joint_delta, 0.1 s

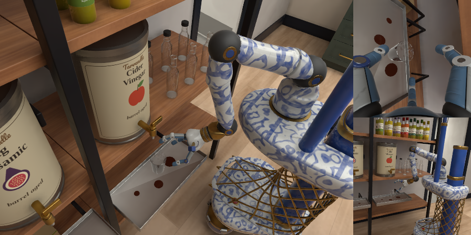R joints -47 65 8 133 11 -74 57, 357 357 145, 61 56 -56, 79 -47 40, 108, tips 0 -62 146, 54 31 147, -54 31 147. Torso joints 510. Camera -24 861 1000, 40 -56 -73, -77 -63 5

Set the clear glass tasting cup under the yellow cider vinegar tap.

R500507498494496500499500t500500500i500500500m500500500
